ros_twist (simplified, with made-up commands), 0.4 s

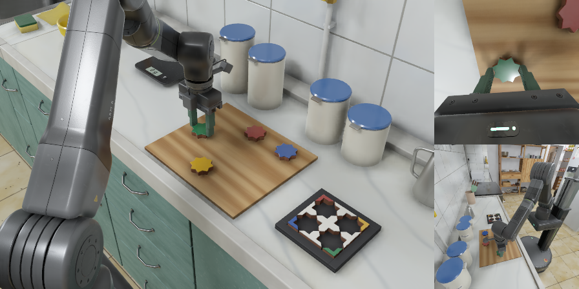R 573 302 32, 0 0 -100, 7 -100 0, 52. Base. Camera -22 -480 773, 49 60 -63, 76 -65 -2

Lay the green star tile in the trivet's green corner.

twist: {linear: {x: -0.003, y: -0.029, z: 0.061}, angular: {x: -0.01, y: 0.00, z: -0.04}}
gripper: {position: 0.042}
cmd_vel: {linear: {x: 0.000, y: 0.000}, angular: {z: 0.000}}
